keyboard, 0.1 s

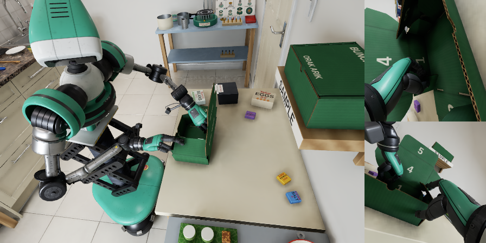R -114 707 583, 79 62 -5, 60 -78 -18, 80, tips 18 10 126, 24 105 124, 6 106 125, -10 40 66, -21 39 59. L 36 735 723, 49 84 24, -29 -10 95, 0, tips 14 -39 123, 21 -53 125, 7 -49 125, -10 -43 56, -22 -42 51. Base. Camera 784, -8 69 72, 99 11 0

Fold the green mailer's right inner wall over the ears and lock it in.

R> x32 thumb 2 9 -3
